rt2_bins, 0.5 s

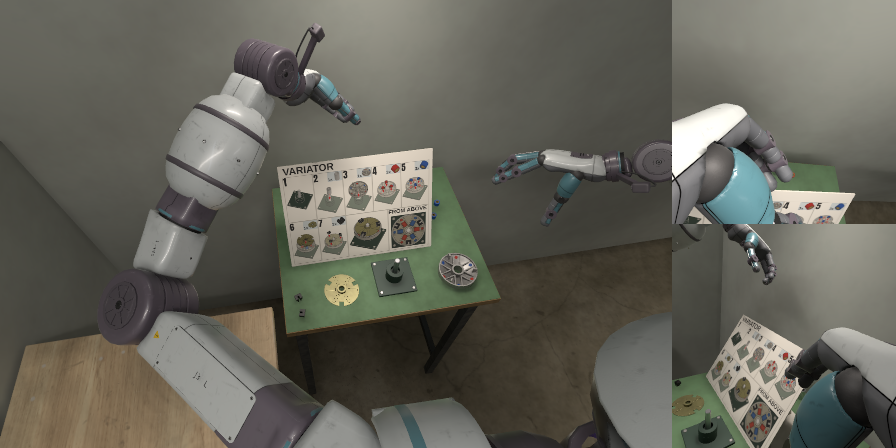R 569 -221 308, -8 50 -86, 74 61 28, 119, tips 21 -14 152, 30 130 154, 6 130 154. L 749 161 447, -16 -73 -66, -91 -15 39, 36, tips 21 -30 153, 30 -86 155, 6 -86 155. Base. Camera 45 285 1029, 58 -8 -81, -13 -99 0

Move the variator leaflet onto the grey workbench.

0 128 128 128 128 128 128 0 128 128 128 128 128 128 128 128 128 142 107 130 156 148 96 177 128 128 128 128 128 128 128 128 128 128 128 128
